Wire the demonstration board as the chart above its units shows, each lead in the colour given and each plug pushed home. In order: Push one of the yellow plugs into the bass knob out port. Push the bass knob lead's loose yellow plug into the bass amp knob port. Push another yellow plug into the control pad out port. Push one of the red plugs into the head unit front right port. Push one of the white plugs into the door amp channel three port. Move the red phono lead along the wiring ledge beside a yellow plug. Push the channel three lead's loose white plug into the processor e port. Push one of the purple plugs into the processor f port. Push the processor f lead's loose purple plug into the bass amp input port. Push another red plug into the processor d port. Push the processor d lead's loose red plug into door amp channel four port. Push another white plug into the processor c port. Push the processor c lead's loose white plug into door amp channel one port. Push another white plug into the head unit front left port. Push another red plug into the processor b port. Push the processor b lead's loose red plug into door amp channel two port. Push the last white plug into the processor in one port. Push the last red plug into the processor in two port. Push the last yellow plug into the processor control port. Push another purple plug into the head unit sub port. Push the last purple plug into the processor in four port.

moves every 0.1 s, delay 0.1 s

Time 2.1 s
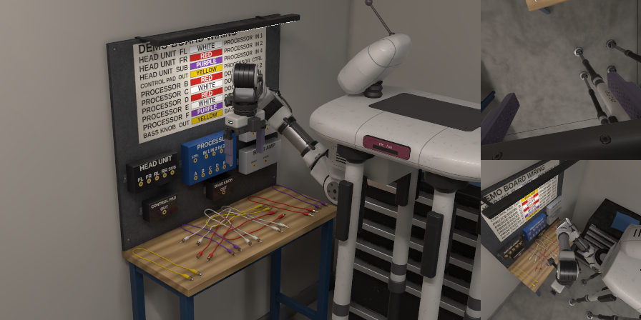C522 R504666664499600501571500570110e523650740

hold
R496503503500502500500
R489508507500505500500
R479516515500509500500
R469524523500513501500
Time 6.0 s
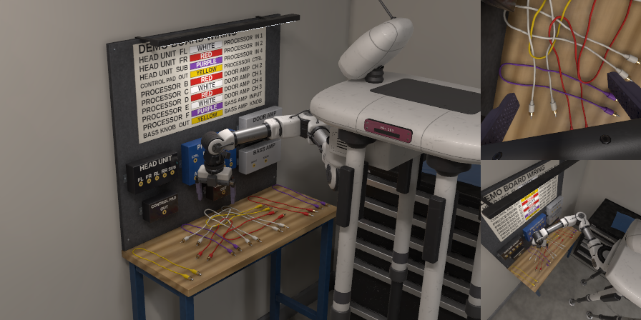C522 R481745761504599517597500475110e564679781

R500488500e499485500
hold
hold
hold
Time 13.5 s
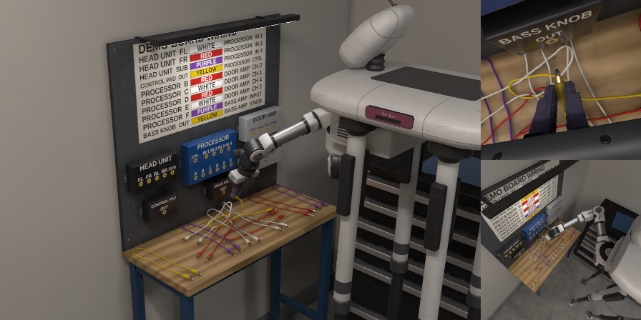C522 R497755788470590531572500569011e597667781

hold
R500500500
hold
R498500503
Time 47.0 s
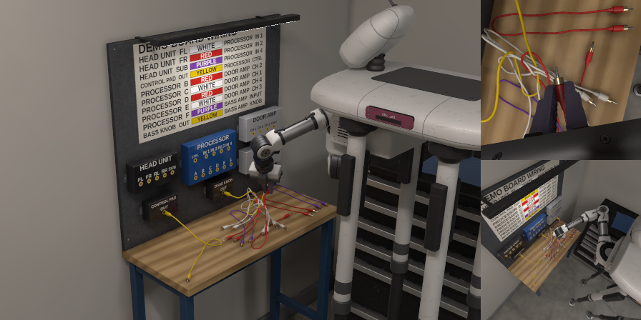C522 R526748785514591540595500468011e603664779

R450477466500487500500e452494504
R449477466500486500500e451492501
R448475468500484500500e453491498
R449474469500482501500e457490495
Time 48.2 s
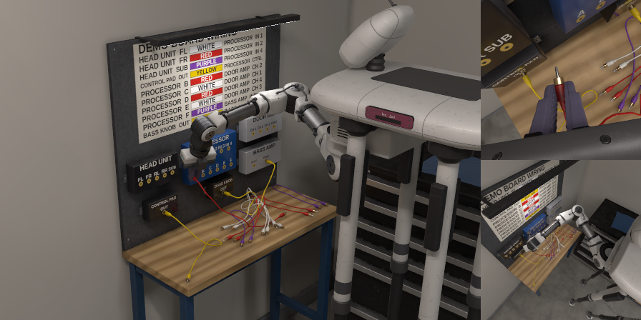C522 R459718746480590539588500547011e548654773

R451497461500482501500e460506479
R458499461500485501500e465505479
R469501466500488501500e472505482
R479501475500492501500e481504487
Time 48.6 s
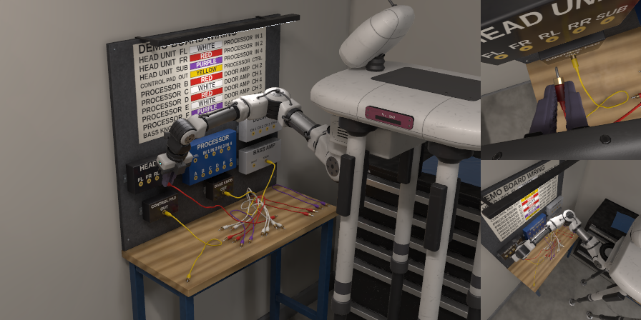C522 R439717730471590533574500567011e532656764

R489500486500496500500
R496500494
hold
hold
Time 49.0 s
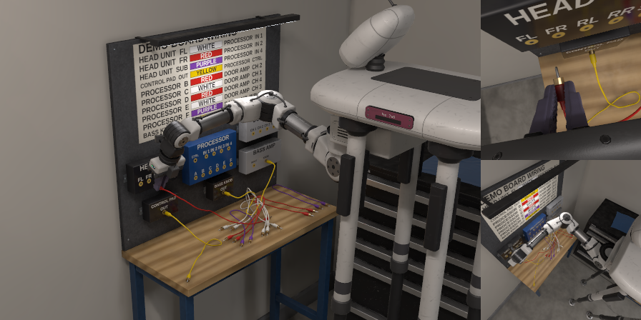C522 R435717725469590531570500571011e526658760

R499500504
R497500507
R495500511499500500500
R494500514
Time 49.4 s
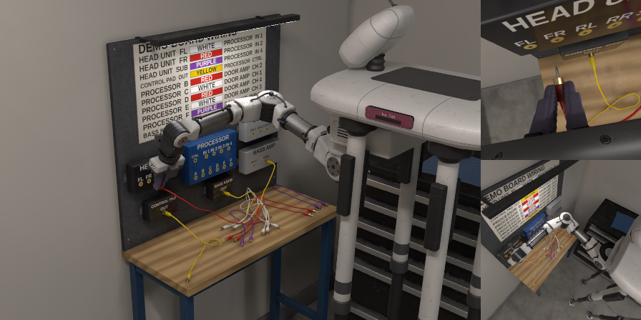C522 R434717727469590531570500571011e526658760

R493500515
R492500514
R492500511
R492500509e499499499
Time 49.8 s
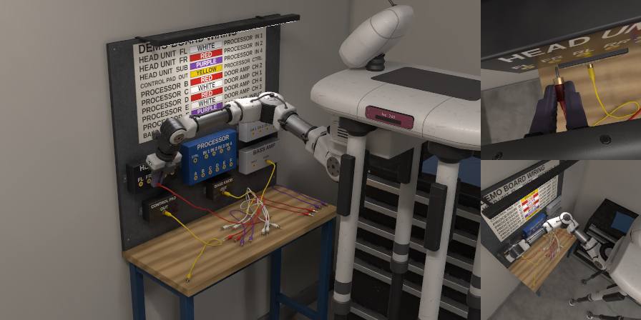C522 R431717733469590530570500571011e527660761

R493500507501500501500
R493500508
R492500508
R492500509501500501500
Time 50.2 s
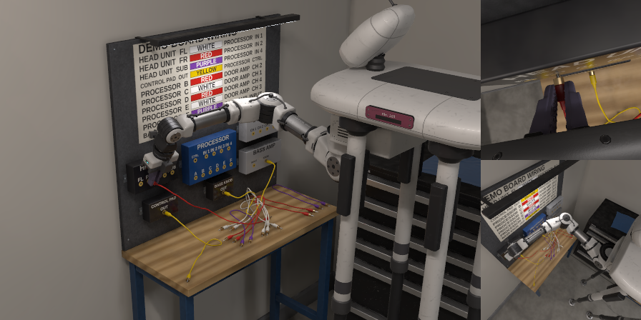C522 R429717735469590531570500571011e526660761

R491500510502500502500
R491500510
hold
hold
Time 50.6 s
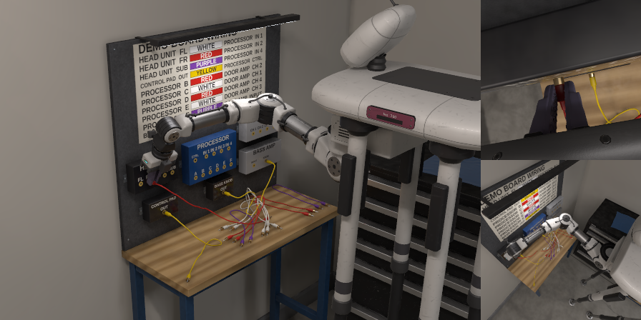C522 R428717735470590531570499572011e525660760

hold
R496500505
R500500501502501503515
hold
R500500501
hold
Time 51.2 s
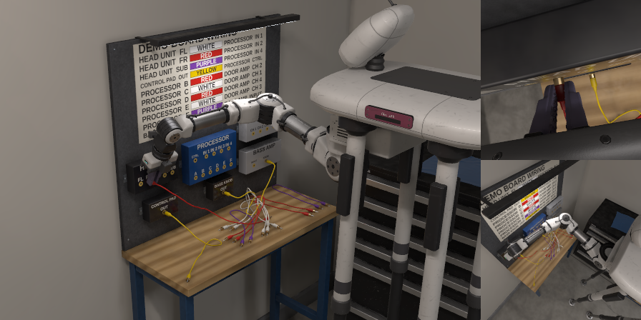C522 R428718735468589532570500571011e526660761

hold
hold
R501498499
R503491497e503491499
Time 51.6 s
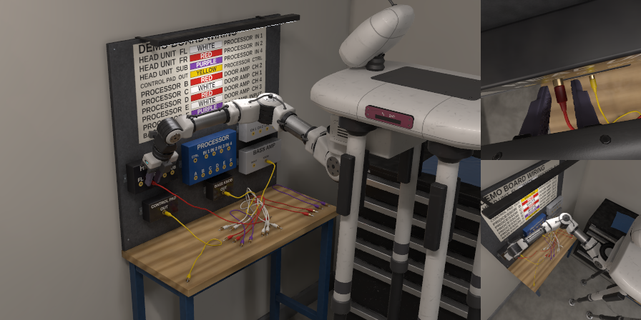C522 R428718736468589532571500571026e526660761

R508482495500499500500
R522474496499496499500
R537471500499491499500
R550480508498484498500e550489528
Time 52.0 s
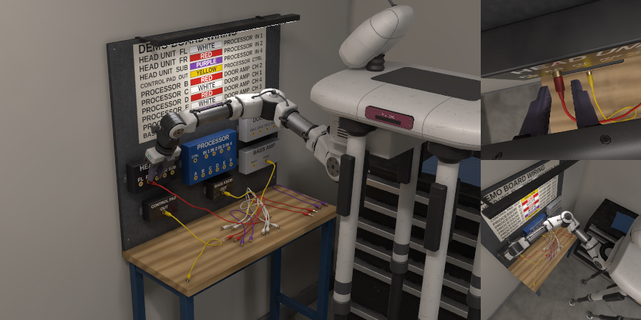C522 R434709734467589530568500574026e534654764

R558493514497477496500e562499533
R559509520497471494500e567514534
R557521524497466494500e568525530
R553530527498464493500
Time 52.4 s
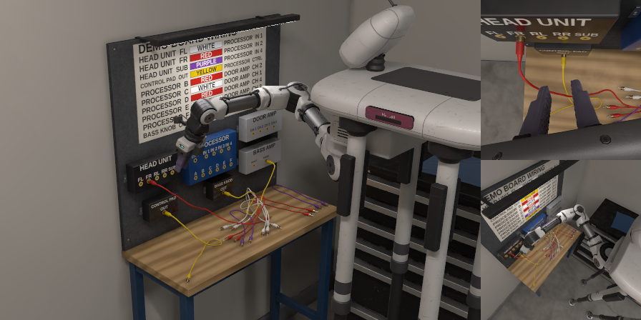C522 R455707739464592518544500590026e553655775

R549535529499464493500
R545539532499465493500e551536511
R540542534500466493500e543532506
R535546534501467493500e533530503
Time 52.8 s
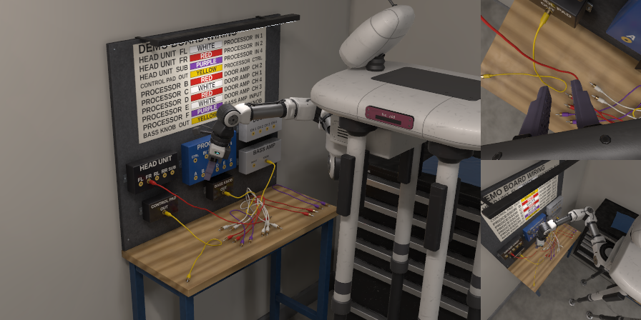C522 R476721751469595498493500600026e578670783

R529550532502469494500e523529501
R519556528503474495500
R510560523503479496500e502526500
R502558517502486498500e494525499
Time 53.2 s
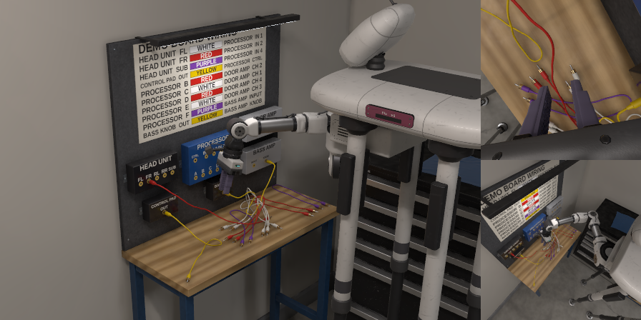C522 R488745765482598489448500586026e588685783

R498552512501492499500e494523499
R497539507
R497527504501499500500
R498512502
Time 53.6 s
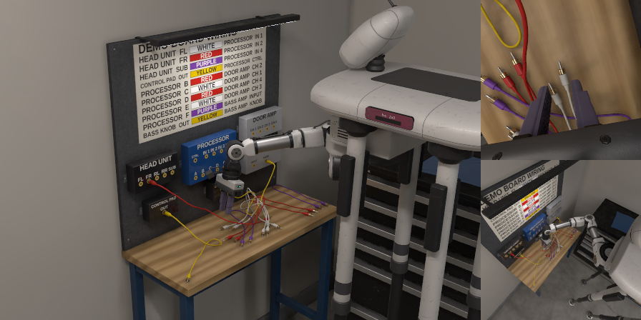C522 R488764769485598488439501580026e586692783

R499504500
hold
hold
R500504500500499500495
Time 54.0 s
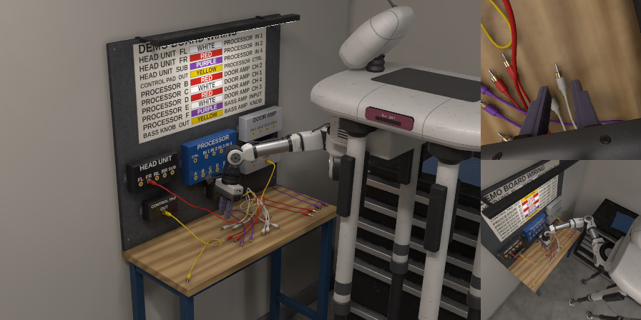C522 R488767770484598488439500579026e586694783

R501509501
R501515501500498500500
R501518500500498500500
R500517500500498500500
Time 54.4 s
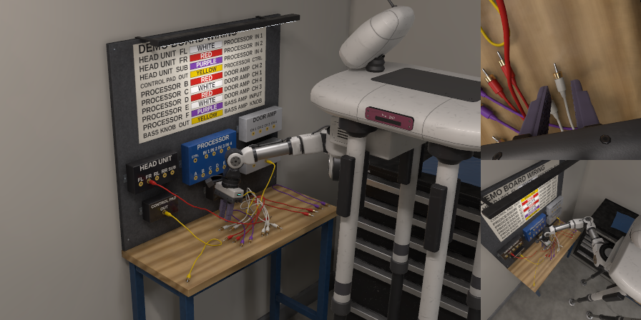C522 R488772770485598488437500578022e585696782

R500514500500498500500
R500512500e497502499
R500511500
R500509500
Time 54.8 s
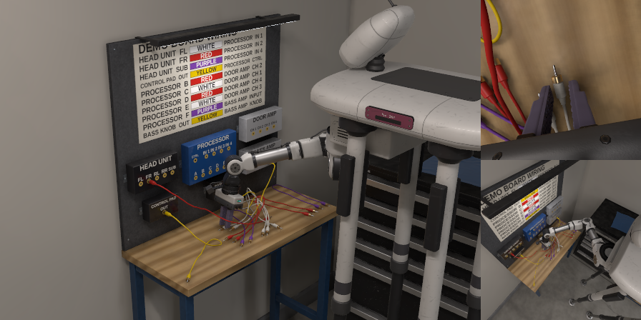C522 R488778770485598487436500577021e584699782

R500508500
R500504500
hold
hold
R500502500500500499479
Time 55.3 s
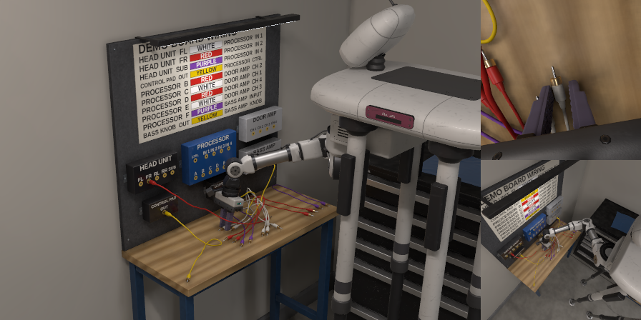C522 R488779770485598488436500577021e584700781

hold
hold
hold
hold
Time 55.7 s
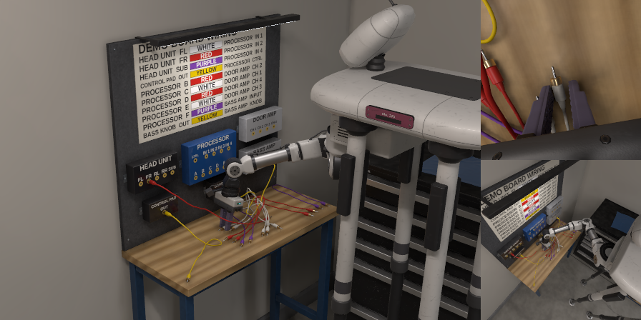C522 R488779770486598488436500577016e584700781

hold
R501497499
R501486499
R505471502
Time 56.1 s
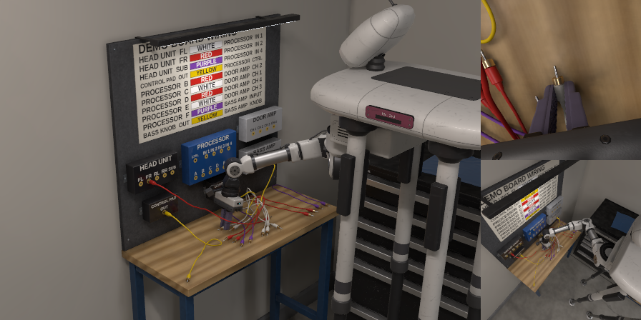C522 R488779770486598488436500577011e584700781

R515459506e519477503
R525452511e529472502
R532449514e537473499
R534449517500501500500e539474496
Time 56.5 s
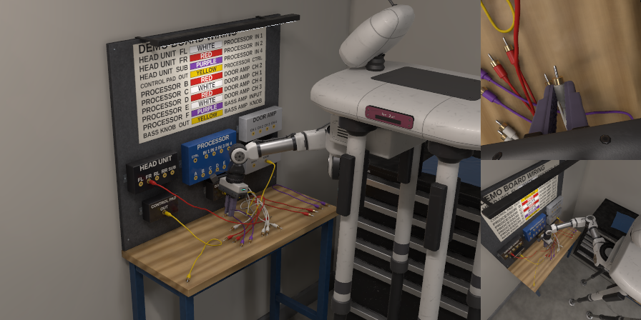C522 R494764772486598488436500577011e591692782

R533448522500503500500e535471495
R529449527499505500500
R524449532499508500500
R519450538500511500500e516475494
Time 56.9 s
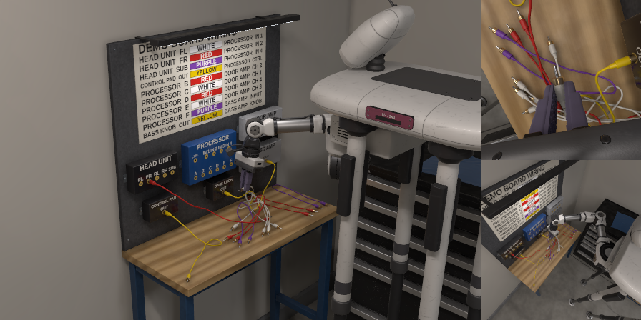C522 R507742781484598489439500580011e606681780

R515451541500513500500e510474495
R517454543500515500500e508476495
R524459543500518500500e512479493
R537469537500519500500e523486489
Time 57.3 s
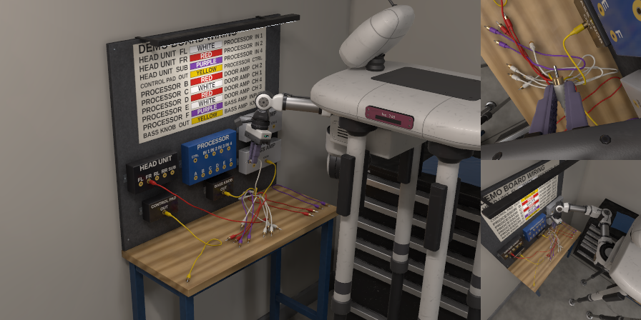C522 R515722798482598491455500589011e611671778

R550482527500518500500e536492483
R559496518500518501500e546498477
R562507510500520500500e549501472
R544511506500526500500e536501477
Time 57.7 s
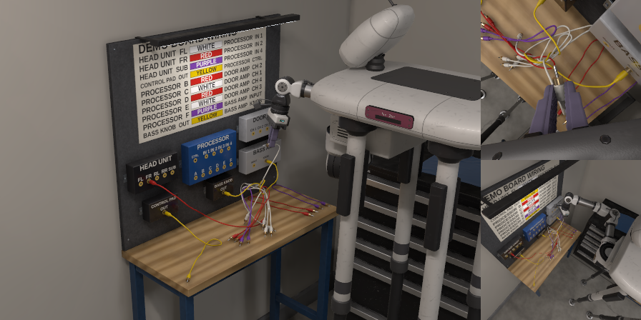C522 R534713810480598496481500598011e626667771

R512510506500534500500e513496490
R483504510500539500500e489488505
R465498516500540500500e472483515
R470490525500537501500e469482515
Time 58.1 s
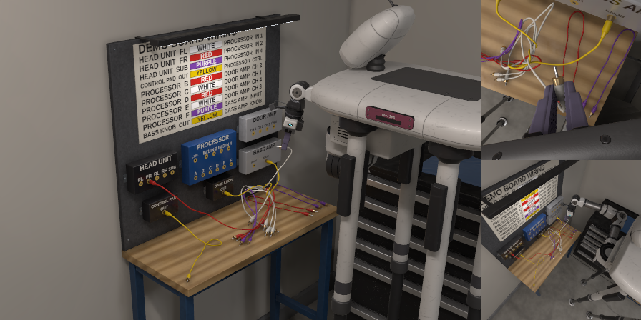C522 R542717813479598506527500596011e633665766

R489482534500531501500e477484509
R506480535501523501500e488488503
R512484526501513501500e496492500
R509491515501506500500
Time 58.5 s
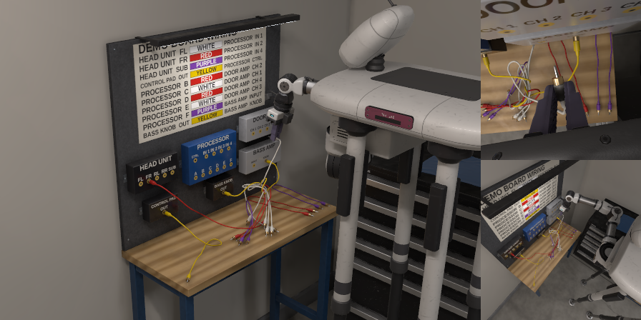C522 R536711826483597515566500575011e623659770

R505496506
hold
hold
hold
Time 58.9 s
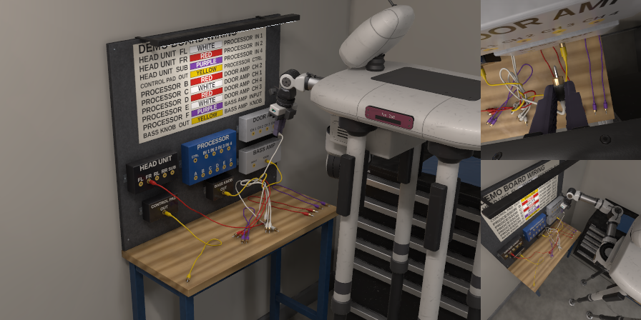C522 R538709830484597517570500571011e623658770

hold
hold
R499500503
R499500506
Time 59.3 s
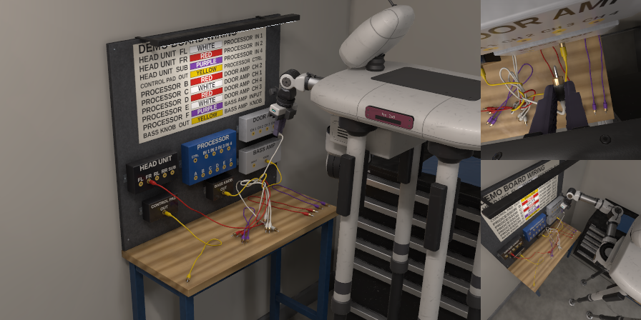C522 R538709830484597517570500571011e623658770

R498500510
R496499512
R495499513
R494499512
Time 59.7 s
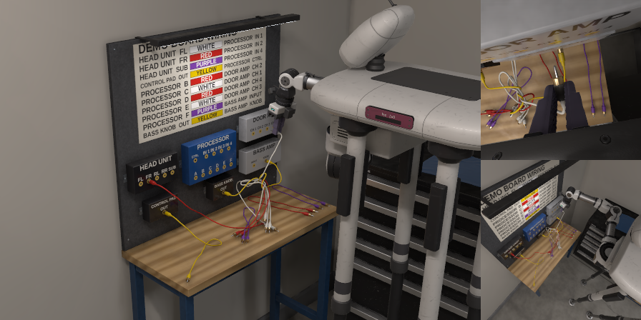C522 R537709833484597516570500571011e620658772

R493500510
R493500508
R494499506
R496499505
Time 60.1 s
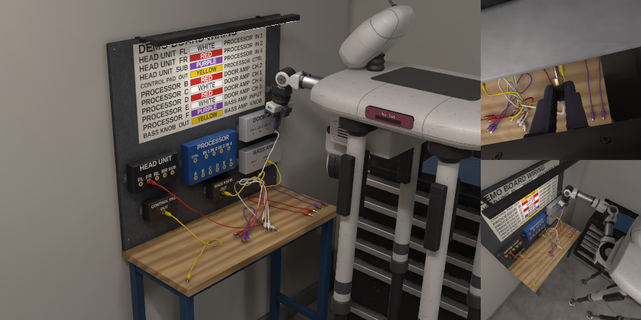C522 R535709838484597516570500571011e616659774

hold
R497498503
hold
hold
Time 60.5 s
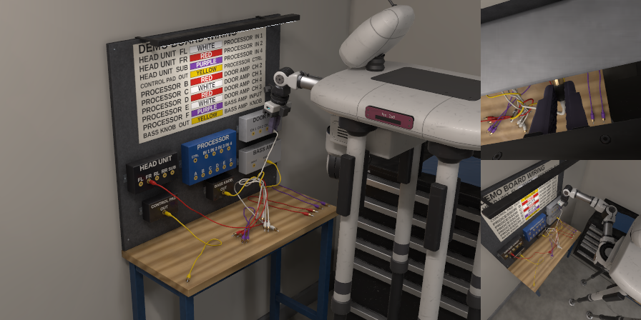C522 R534709839485598516570500571011e614660775

R496497503501499502500
R494498505
R493498506502500502500e496498501
R492498507503500502500e496497501
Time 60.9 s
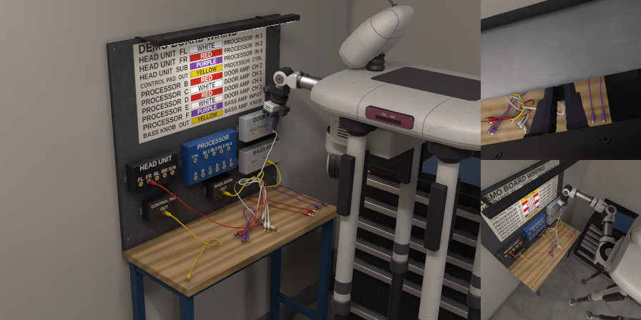C522 R533709840484597515570500571011e613660775

R491498509503500503500
R489498510
R491498508503500503500
hold
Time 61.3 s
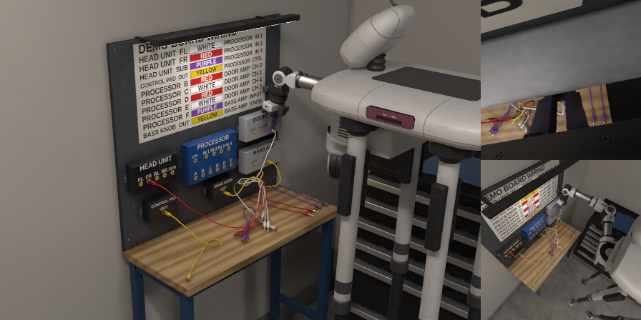C522 R532709841484598515570500571011e612660776

hold
R496498504
R499499500504500503515
hold
R499499500
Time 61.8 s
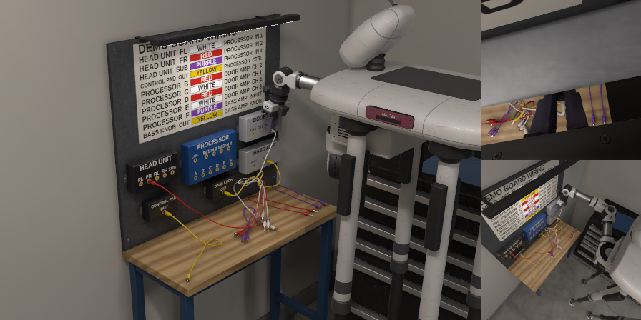C522 R532709841483597517570500571011e613660775

hold
hold
hold
hold
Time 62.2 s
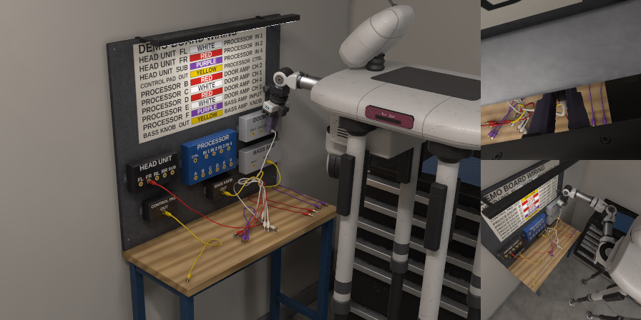C522 R532709841482597518570500571021e614660775

hold
R501498499
R503490497
R506482493
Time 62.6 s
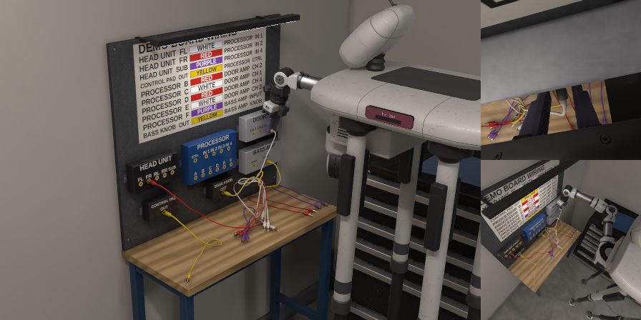C522 R532708840481596519570500571026e614660775

R511475480500498500500e517485488
R517475465500495500500e528485482
R520487451500492500500e538491477
R520504442500489501500e543501474
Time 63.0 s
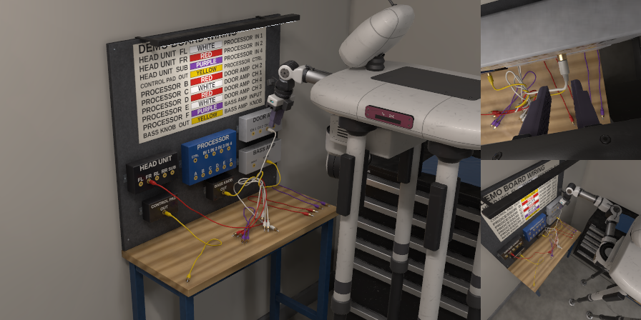C522 R537699833481596519568499574026e621655770

R518520440500486501500e542510475
R517530441499484500500e538518477
R515536444499483500500e534523479
R513540446500482501500e531526479
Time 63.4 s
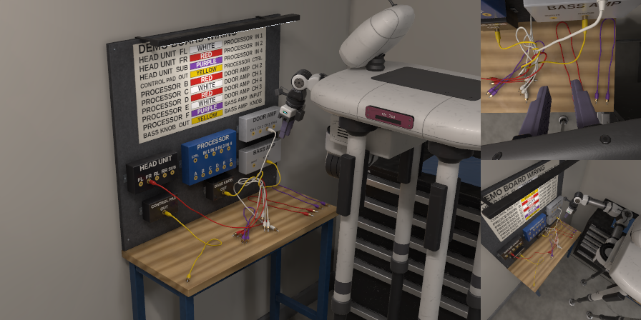C522 R544705808477596515553499585026e638658760

R512539451500482501500e527526480
R511535457499483501500e522525482
R507527469499487500500
R505518480499491500500
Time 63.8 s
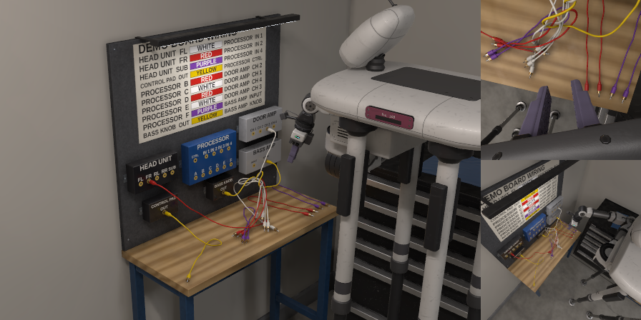C522 R549721788472596509530500595026e650669751

R502509490500495500500
hold
hold
hold
